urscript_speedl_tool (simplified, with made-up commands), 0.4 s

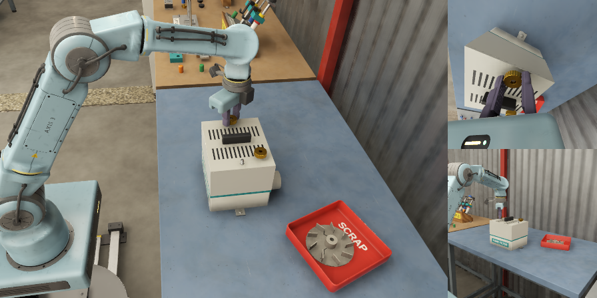R 45 550 722, 0 100 0, 66 0 75, 28. Base. Camera 715, 2 68 73, 100 -3 0

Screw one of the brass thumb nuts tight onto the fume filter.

speedl(in_tool([-0.026, -0.010, 0.000, 0.00, -0.02, 2.04]), a=5)
rq_move(255)
set_base([0.000, 0.000, 0.000])
